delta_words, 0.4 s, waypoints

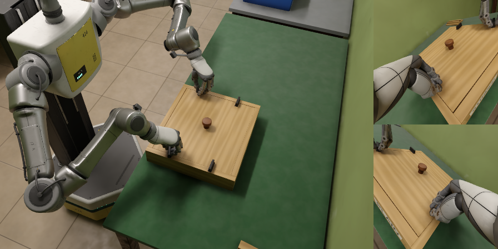R -52 970 683, 3 99 12, 100 -3 0, 2, tips 17 41 134, 25 58 136, 6 59 135, -11 59 131. L 67 969 980, -6 99 -11, -72 3 69, 1, tips 17 -41 134, 26 -57 136, 8 -59 135, -11 -58 131. Base. Camera 1064, 1 77 63, 100 -1 0

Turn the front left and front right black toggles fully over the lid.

R right 6 near 1 cw 13 close 2t503542476i495475487m500488493r500492496 L right 4 near 3 ccw 14 close 1t506456475i492525487m498514492r500508496 B500500500
